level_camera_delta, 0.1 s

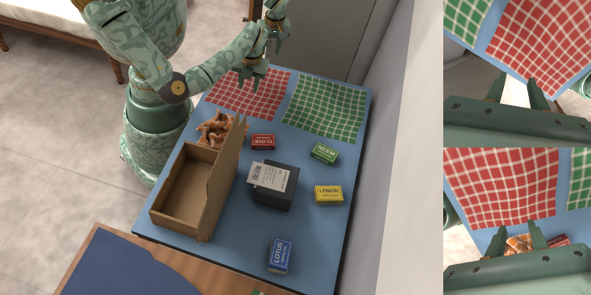R 92 962 910, -1 100 -1, 94 1 -34, 40. L 179 959 1088, -1 100 0, -100 -1 -4, 40. Base. Camera 1063, 0 83 56, 100 0 0

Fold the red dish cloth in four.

R493523504500500500500 L485521500500516500500 B500500500
